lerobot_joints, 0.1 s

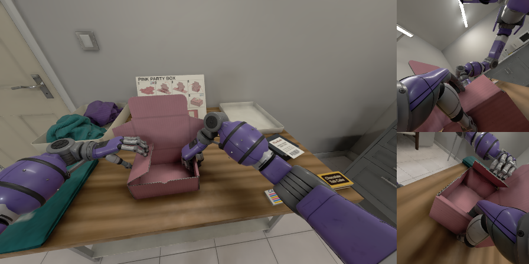R joints 84 20 -46 78 72 -88 -52, 548 -43 22, 1 -12 -99, -4 99 -12, 4, tips 15 37 123, 21 55 125, 4 56 124, -12 56 121. L joints 75 43 -39 67 140 -80 -88, 541 155 110, 2 -75 -67, -2 67 -75, 75, tips 14 8 124, 21 -80 126, 4 -84 125, -13 -85 121. Torso joints 368. Base. Camera 190 -11 463, 80 -11 -59, -13 -99 0
{"right_j1.pos": 83.7, "right_j2.pos": 19.6, "right_j3.pos": -45.6, "right_j4.pos": 77.5, "right_j5.pos": 71.9, "right_j6.pos": -87.7, "right_j7.pos": -51.6, "right_grip.pos": 4, "right_thumb_x.pos": 15.5, "right_thumb_y.pos": 36.9, "right_thumb_z.pos": 123.3, "right_index_x.pos": 20.6, "right_index_y.pos": 55.5, "right_index_z.pos": 125.1, "right_middle_x.pos": 4.5, "right_middle_y.pos": 56.0, "right_middle_z.pos": 124.2, "right_ring_x.pos": -11.7, "right_ring_y.pos": 55.8, "right_ring_z.pos": 121.1, "left_j1.pos": 75.2, "left_j2.pos": 42.8, "left_j3.pos": -38.6, "left_j4.pos": 66.8, "left_j5.pos": 139.7, "left_j6.pos": -79.6, "left_j7.pos": -88.0, "left_grip.pos": 78, "left_thumb_x.pos": 14.5, "left_thumb_y.pos": 7.7, "left_thumb_z.pos": 124.2, "left_index_x.pos": 20.9, "left_index_y.pos": -79.6, "left_index_z.pos": 125.6, "left_middle_x.pos": 4.2, "left_middle_y.pos": -84.2, "left_middle_z.pos": 125.3, "left_ring_x.pos": -12.9, "left_ring_y.pos": -84.9, "left_ring_z.pos": 121.5, "t1.pos": 368.2, "forward.pos": 0.0, "left.pos": 0.0, "turn_left.pos": 0.0}

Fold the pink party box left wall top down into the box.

{"right_j1.pos": 83.5, "right_j2.pos": 19.4, "right_j3.pos": -45.8, "right_j4.pos": 76.8, "right_j5.pos": 71.7, "right_j6.pos": -87.4, "right_j7.pos": -52.2, "right_grip.pos": 0, "right_thumb_x.pos": 14.6, "right_thumb_y.pos": 62.9, "right_thumb_z.pos": 112.3, "right_index_x.pos": 19.8, "right_index_y.pos": 40.4, "right_index_z.pos": 119.0, "right_middle_x.pos": 4.4, "right_middle_y.pos": 50.4, "right_middle_z.pos": 122.2, "right_ring_x.pos": -11.5, "right_ring_y.pos": 53.4, "right_ring_z.pos": 120.1, "left_j1.pos": 75.4, "left_j2.pos": 42.6, "left_j3.pos": -38.8, "left_j4.pos": 66.6, "left_j5.pos": 139.1, "left_j6.pos": -79.7, "left_j7.pos": -88.2, "left_grip.pos": 70, "left_thumb_x.pos": 15.0, "left_thumb_y.pos": 5.9, "left_thumb_z.pos": 124.4, "left_index_x.pos": 20.9, "left_index_y.pos": -75.6, "left_index_z.pos": 125.5, "left_middle_x.pos": 4.2, "left_middle_y.pos": -76.2, "left_middle_z.pos": 125.2, "left_ring_x.pos": -12.5, "left_ring_y.pos": -76.9, "left_ring_z.pos": 121.6, "t1.pos": 367.9, "forward.pos": 0.0, "left.pos": 0.0, "turn_left.pos": 0.0}
